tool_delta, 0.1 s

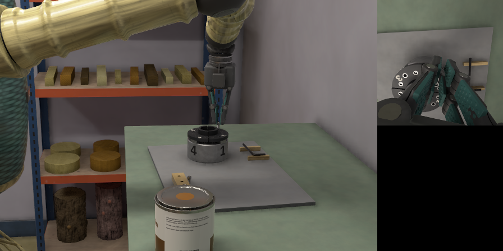R 91 407 1464, 1 100 3, 99 -1 -14, 8. Base. Camera 517, 0 29 96, 100 -2 0

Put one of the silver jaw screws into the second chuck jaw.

R500500505500500500498 B500500500
